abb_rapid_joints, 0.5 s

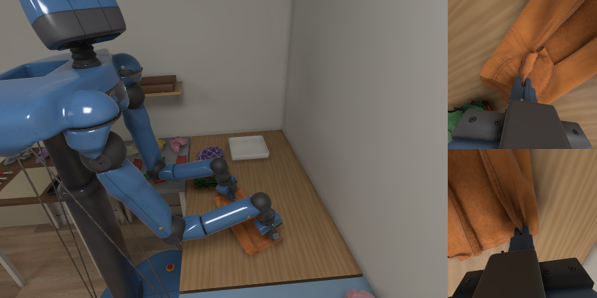R joints -6 15 89 4 -87 -102, 586 -152 29, 28 9 -96, 91 29 30, 3. L joints -25 2 108 -12 -100 -20, 458 88 41, 24 12 -96, -64 -72 -25, 6. Torso joints 641. Camera 326 -835 895, 10 84 -53, 99 -14 -5
T_ROB_R: MoveAbsJ [-5.6,14.7,88.9,3.7,-86.8,-101.9], vmax, fine, tool0;
T_ROB_R: g_MoveTo 2.6;
T_ROB_L: MoveAbsJ [-25.4,1.7,108.0,-12.2,-99.9,-20.2], vmax, fine, tool0;
T_ROB_L: g_MoveTo 5.8;
Set_torso [641.5];

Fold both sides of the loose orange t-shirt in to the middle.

T_ROB_R: MoveAbsJ [-5.6,14.8,88.9,3.7,-86.8,-101.9], vmax, fine, tool0;
T_ROB_R: g_MoveTo 17.6;
T_ROB_L: g_MoveTo 8.8;
